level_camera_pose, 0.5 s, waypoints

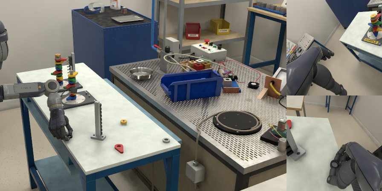R -303 890 1499, 41 91 -2, -5 0 -100, 12, tips 18 27 106, 18 65 107, 6 44 74, -10 40 65, -22 39 59. L -728 544 1794, 0 100 0, 5 0 -100, 96, tips 15 12 123, 21 -106 124, 4 -106 125, -13 -107 122, -28 -104 102. Base. Camera 886, 1 41 91, 100 -2 0
R424722625541591498495500400012t500500500i500500500m500500500r500500500l500500500 L318636698500600500505500400096t500500500i500500500m500500500r500500500l500500500 B500500500

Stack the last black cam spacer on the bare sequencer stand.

R424713630540591500501500400008t500503500i500497500m500500494r500501495l501501496 L318636699
